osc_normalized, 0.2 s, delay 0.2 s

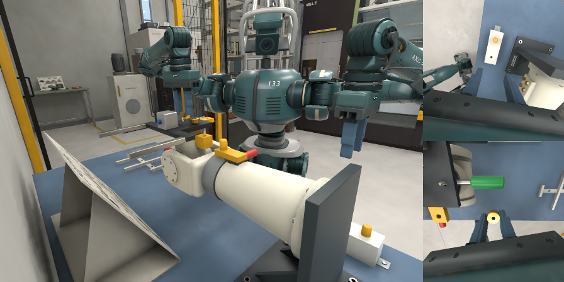R 416 -138 290, 0 1 -100, -9 -100 -1, 25. L 446 317 243, 0 -1 -100, 95 -31 0, 44. Base. Camera 969 290 417, -81 -49 -32, -50 86 -4

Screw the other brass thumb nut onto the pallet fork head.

[0.103, 0.044, 0.114, -0.011, -0.009, 0.223, 1.00, 0.000, 0.000, 0.000, 0.000, 0.000, 0.000, 0.20, 0.000, 0.000, 0.000]
